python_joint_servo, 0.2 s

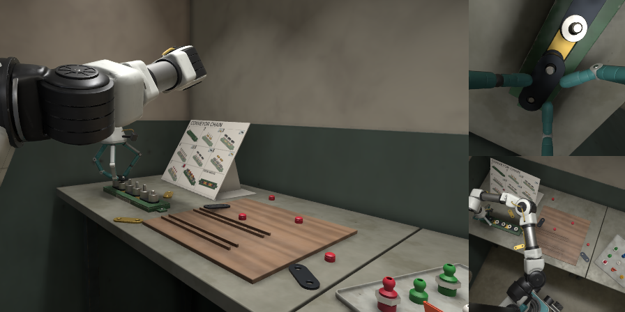R joints -58 138 52 76 -72 75 95, 657 -284 33, 5 -7 -100, -36 93 -8, 37, tips 0 -27 167, 20 13 167, -21 13 167. Torso joints 258. Base. Camera -530 -242 285, 92 -37 -13, -37 -93 2
arm.servo_j([-1.011, 2.412, 0.912, 1.329, -1.256, 1.304, 1.665])
arm.gripper.move(0.037)
arm.move_thumb(0.000, -0.027, 0.167)
arm.move_index(0.020, 0.013, 0.167)
arm.move_middle(-0.021, 0.013, 0.167)
torso.move(0.258)
base.move(0.000, 0.000, 0.000)

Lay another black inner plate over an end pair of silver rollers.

arm.servo_j([-1.024, 2.421, 0.906, 1.317, -1.252, 1.303, 1.659])
arm.gripper.move(0.022)
arm.move_thumb(0.000, -0.021, 0.165)
arm.move_index(0.020, 0.010, 0.167)
arm.move_middle(-0.019, 0.008, 0.166)
